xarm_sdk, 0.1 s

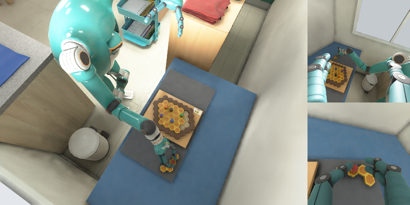R 574 -567 76, 62 -49 -61, -37 -87 33, 27, tips 0 -22 145, 12 22 146, -12 21 147. L 425 -72 460, -16 -94 -29, -98 11 19, 126, tips 0 75 145, 12 -74 147, -12 -74 147. Base. Camera 491 -636 1017, -7 36 -93, 98 19 0
right.set_servo_cartesian([574.4, -567.1, 76.2, 151.9, -46.2, -2.1])
right.set_gripper_position(180)
right.move_thumb(0.0, -22.3, 145.1)
right.move_index(11.5, 21.7, 146.3)
right.move_middle(-11.5, 21.4, 146.5)
left.set_servo_cartesian([425.1, -72.5, 460.3, 146.8, -69.7, -65.0])
left.set_gripper_position(850)
left.move_thumb(0.0, 75.1, 145.4)
left.move_index(11.5, -74.1, 146.5)
left.move_middle(-11.5, -74.1, 146.5)
base.move(0.0, 0.0, 0.0)

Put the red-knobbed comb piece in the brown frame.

right.set_servo_cartesian([575.7, -566.4, 74.4, 151.8, -46.3, -2.2])
right.set_gripper_position(178)
right.move_thumb(0.0, -22.0, 145.1)
right.move_index(11.5, 22.2, 145.8)
right.move_middle(-11.5, 21.3, 146.3)
left.set_servo_cartesian([425.1, -72.5, 460.2, 146.7, -69.7, -65.0])
